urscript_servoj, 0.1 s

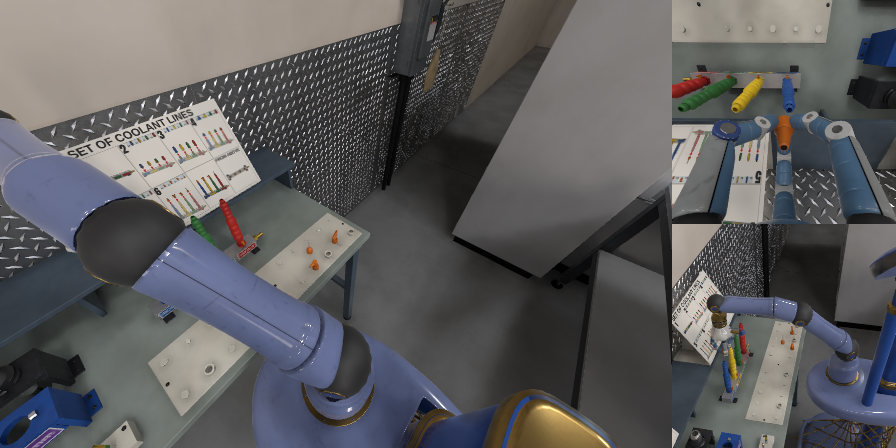R joints -29 38 -28 54 16 92 -53, 588 150 306, 0 -1 -100, 49 87 0, 16, tips 0 -16 146, 14 8 145, -14 8 145. Torso joints 531. Base. Camera -9 91 730, 43 -52 -74, -77 -64 0
servoj([-0.5142, 0.6577, -0.4813, 0.9410, 0.2822, 1.5994, -0.9258])
rq_move(227)
set_thumb([0.000, -0.016, 0.146])
set_index([0.014, 0.008, 0.145])
set_middle([-0.014, 0.008, 0.145])
set_torso([0.531])
set_base([0.000, 0.000, 0.0000])

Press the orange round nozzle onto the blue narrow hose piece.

servoj([-0.5027, 0.6905, -0.4715, 0.8693, 0.2965, 1.6316, -0.9090])
rq_move(253)
set_thumb([0.000, 0.004, 0.134])
set_index([-0.011, -0.007, 0.127])
set_middle([0.011, -0.007, 0.127])
set_base([0.000, 0.000, -0.0005])
